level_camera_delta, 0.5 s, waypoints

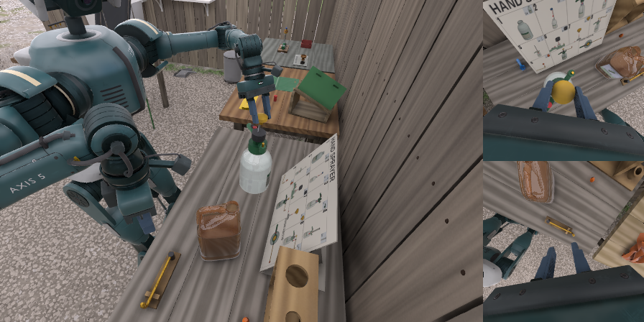R -171 408 271, -1 100 1, 43 1 -90, 31. L 78 423 668, 23 91 -34, -81 -1 -59, 40. Base. Camera 746, 2 68 74, 100 -3 0

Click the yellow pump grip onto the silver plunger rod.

R500500500 L516490479500500500461 B500500500
